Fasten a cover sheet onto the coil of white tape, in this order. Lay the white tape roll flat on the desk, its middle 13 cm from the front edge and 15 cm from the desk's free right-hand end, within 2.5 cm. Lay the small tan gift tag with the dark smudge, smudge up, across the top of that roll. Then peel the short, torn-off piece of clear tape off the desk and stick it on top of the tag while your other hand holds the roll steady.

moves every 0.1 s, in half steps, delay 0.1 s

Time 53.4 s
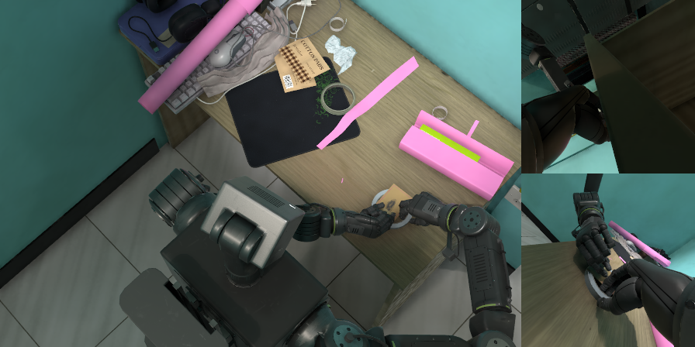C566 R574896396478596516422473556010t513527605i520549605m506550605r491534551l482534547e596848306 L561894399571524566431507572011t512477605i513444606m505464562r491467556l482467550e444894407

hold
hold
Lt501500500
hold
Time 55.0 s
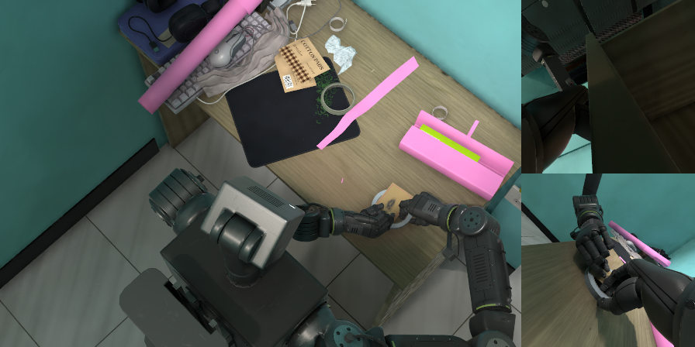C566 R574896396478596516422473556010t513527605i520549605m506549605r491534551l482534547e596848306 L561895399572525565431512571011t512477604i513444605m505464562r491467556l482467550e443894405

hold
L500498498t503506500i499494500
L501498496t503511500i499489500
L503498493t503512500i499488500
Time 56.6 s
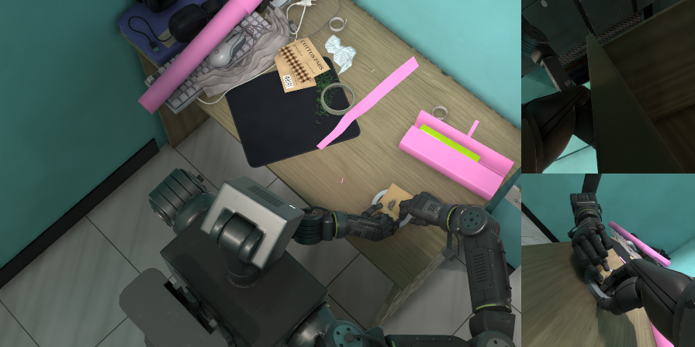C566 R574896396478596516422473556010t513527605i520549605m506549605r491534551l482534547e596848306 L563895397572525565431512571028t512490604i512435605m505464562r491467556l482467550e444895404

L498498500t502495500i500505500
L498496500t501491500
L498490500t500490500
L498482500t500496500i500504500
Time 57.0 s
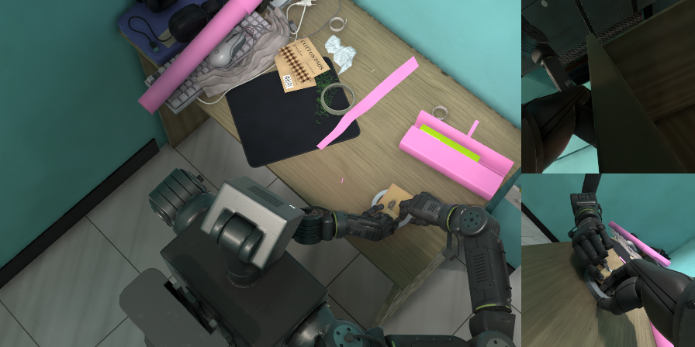C566 R574896396478596516422473556010t513527605i520549605m506549605r491534551l482534547e596848306 L563895397572525565431512571021t513485604i512439605m505464562r491467556l482467550e444895404

Rt502506499 L498476500t500496500i500504500
L496474503
L493474507498500502500t500499500i500501500
L490476514497502505500t500496499i500504499m500500498r500499498l500500499
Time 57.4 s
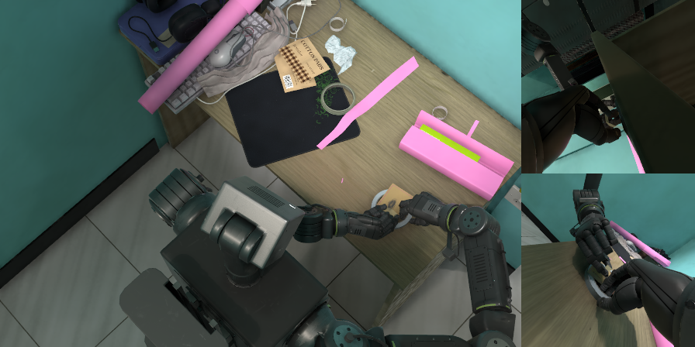C566 R574896396478596516422473556010t513527605i520549605m506549605r491534551l482534547e596848306 L563891397572526565431512571013t513478605i513442605m505464562r491467556l482467550e445894406

L487480518495502507500t500496499m500500497r500500497l500500498
L485486521493502507500
L485490519493502507500m500500498r500500498l500500498
L488492516493500507500t500498500m500500498r500499498
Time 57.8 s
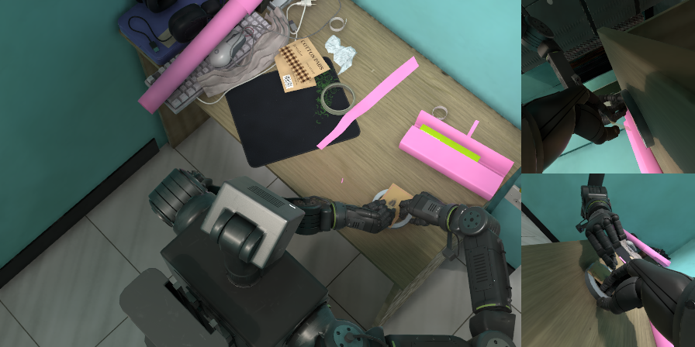C566 R574896396478596516422473556010t513527605i520549605m506550605r491534551l482534547e596848306 L561888399571530563431512572007t513475604i513446604m505464560r491466553l482467548e445892411

Li500501500l501499498
hold
Lt500499500i500501500r500500499
Li500501500
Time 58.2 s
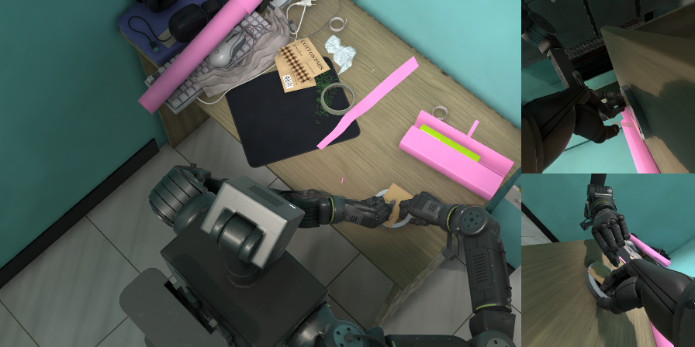C566 R574896396478596516422473556010t513527605i520549605m506550605r491534551l482534547e597848306 L560888401570534562431512571005t513473604i513447604m506464558r491465552l482466546e445890415

Lt500499500
L498500500
Lt500501500
Rt500505498 Lt500502500i500499500m500500501r500500501l500501501
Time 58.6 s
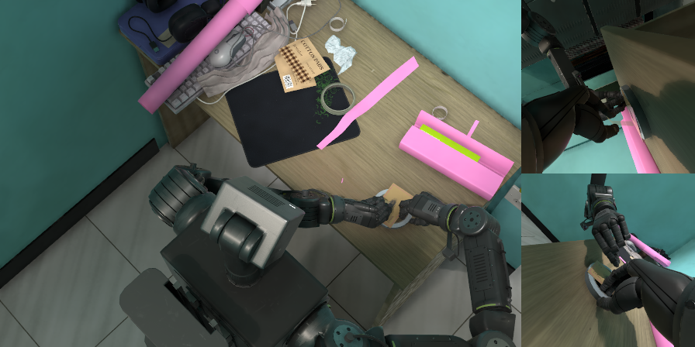C566 R574896396478596516422473556010t513527605i520549605m506550605r491534551l482534547e596848306 L560888401570534562431512571004t513472604i513447604m506464558r491466551l482466546e445890415

L500504500i500499501
L502508498498500498500m500500502r500500502l500501502
L503512495i500501500
L505516493493502497500i500501500
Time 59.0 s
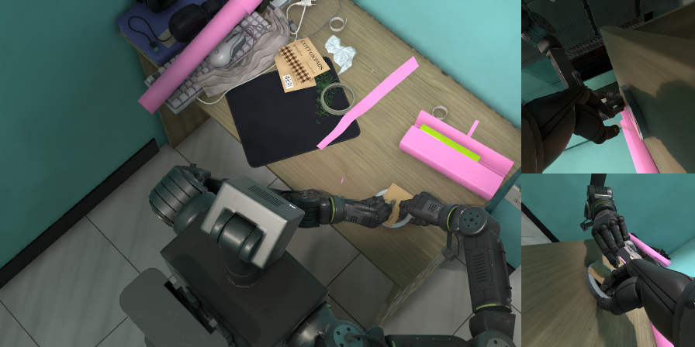C566 R574896396478596516422473556010t513527604i520549605m506549605r491534551l482534547e596848306 L560888402570534562431512571006t513474604i513446605m506464559r492466552l482467547e445890414

L507516491491502497500
L507516491490502498500t500501500i500499500
L506514489490500498500
L504514489m500500501r500500501
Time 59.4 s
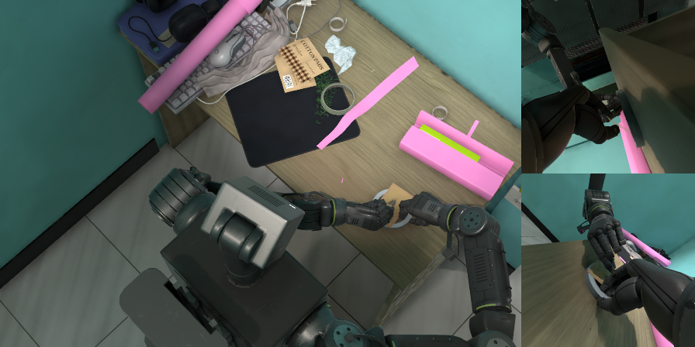C566 R574896396478596516422473556010t513527604i520549605m506549605r491534551l482534547e596848306 L561891400572536560432517571007t513474604i513446605m506464560r491466553l482467548e445892412

L505514491l500500501
L503512493t500498500i500503500l501500500
L501510494t500497500m500500499r500500499l500499499
L501510496t500496500m500500498r500500498
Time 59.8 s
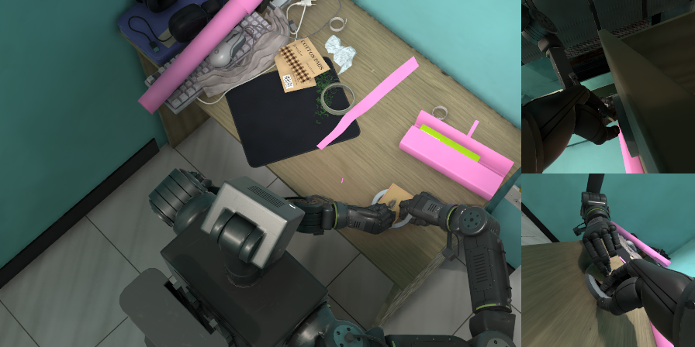C566 R574896396478596516422473556010t513527604i520549605m506549605r491534551l482534547e596848306 L562894399572537559432519571007t513475604i513446605m506464561r492466554l482467549e445892410

L499510496t500498500
L500508498
hold
Lm500500501r500500501
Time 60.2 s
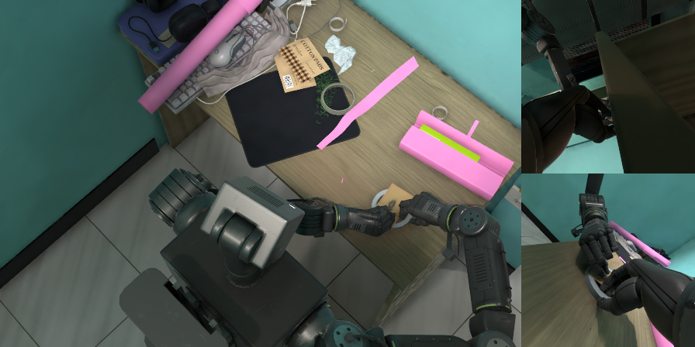C566 R574896396478596516422473556010t513527604i520549605m506549605r491534551l482534547e596848306 L562895398572537559432519571004t510472604i513448605m506464559r492466552l482466547e445893409

L498502500i500501500l501501501
Li499500500
Lm500500501r500500501
hold
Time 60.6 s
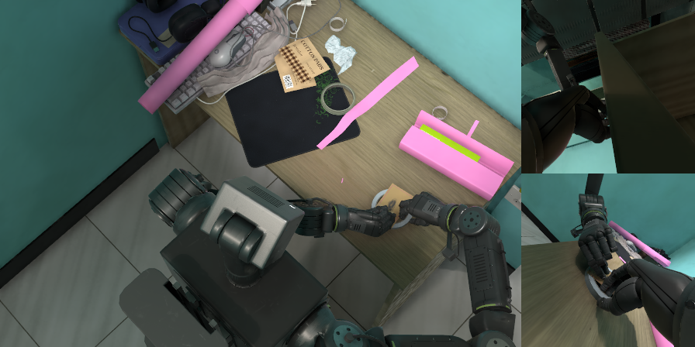C566 R574896396478596516422473556010t513527604i520549605m506549605r491534551l482534547e596848306 L562895398572537559432519571004t509472604i513448605m506464560r492466553l482467548e445893408

Lt503500501l500500501
Lm499500501r500500501
hold
Lt503501500i500499500
L502500498t503505500i500496500
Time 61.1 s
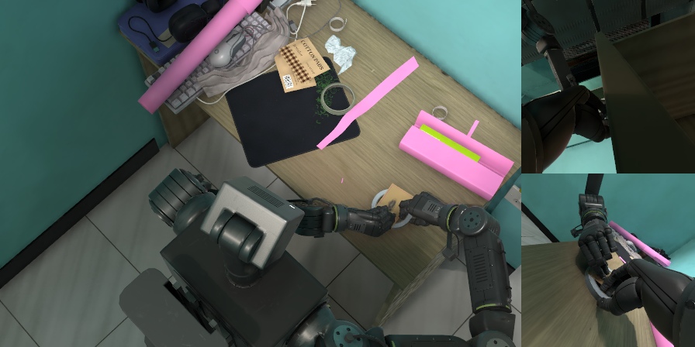C566 R574896396478596516422473556010t513527604i520549605m505549605r491534551l482534547e596848306 L562895398572537559432519571004t509472604i513447605m505464561r492466554l482467549e445893408

L503500493t503510500i500492500m500500501r500500501l500500501
L504498489t504511501i500491500
L504498489t504510501m500500501
L503498491t505509501
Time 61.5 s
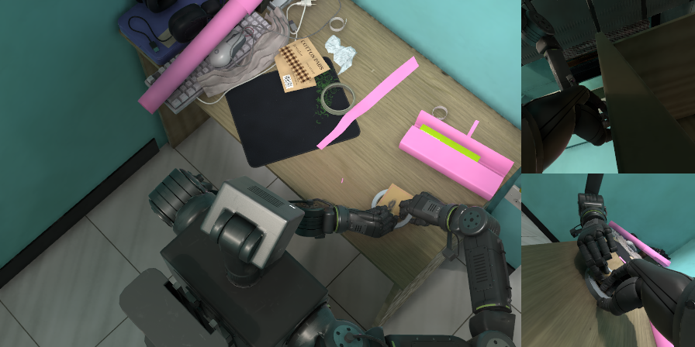C566 R574896396478596516422473556010t513527604i520549605m506549605r491534551l482534547e596848306 L563895397572537559432519571013t509478604i513441605m505464562r492466555l482467550e445893408

Lt506508500
L499500496t507507500
hold
Lt508504501
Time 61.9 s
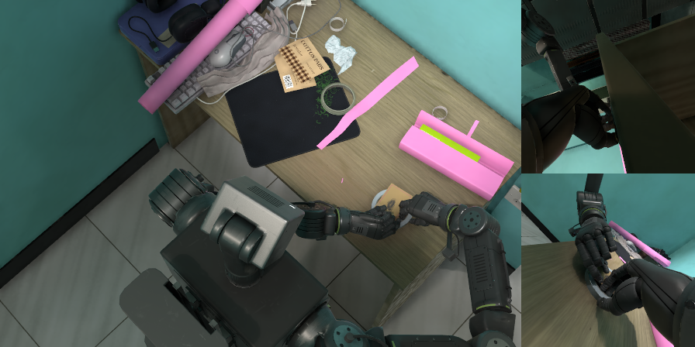C566 R574896396478596516422473556010t513527604i520549605m506549605r491534551l482534547e596848306 L564895396572537559432519571021t509485604i513438605m505464562r492466555l482467550e446894407

L498502500t509503501
hold
Lt510502501
hold
Lt511501501
L498502500
L498498500
L498492500t511501500
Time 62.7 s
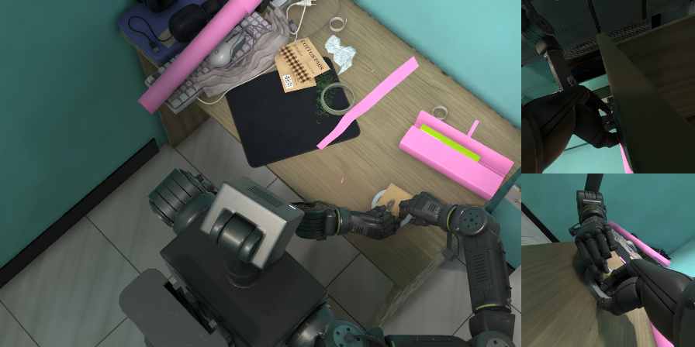C566 R574896396478596516422473556010t513527604i520549605m506549605r491534551l482534547e596848306 L564894396572536560432518571021t511485605i513438605m505464562r492466555l482467550e447894407

L498486500t511500500
L494476499t510500500
L490468500
L486460498t503499500
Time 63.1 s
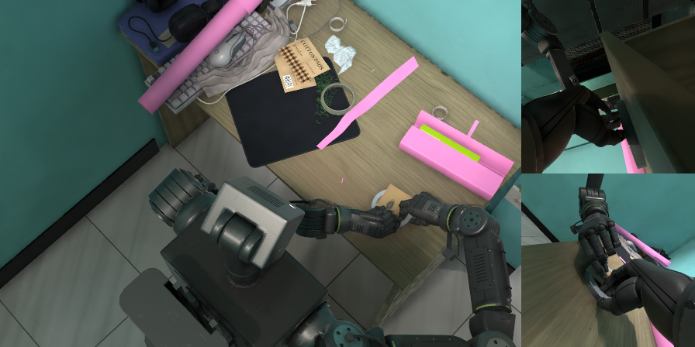C566 R574896396478596516422473556010t513527604i520549605m506549605r491534551l482534547e596848306 L563892396571537559432518571022t520485605i513438605m505464562r492466555l482467550e447893408

L486456498t495499500
L488462500t492499500
L490472500t492499500
L492484501
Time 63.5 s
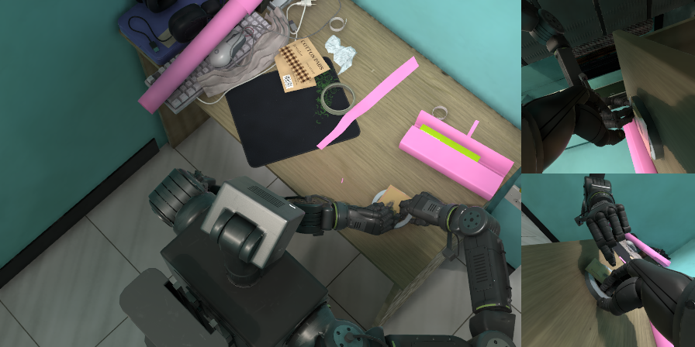C566 R574896396478596516422473556010t513527604i520549605m506549605r491534551l482534547e596848306 L561885396572537559432519571020t515484605i513438605m505464562r492466555l482467550e447892411

hold
L498496500
hold
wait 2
Rt500503500i500499500m500499500 L492494503
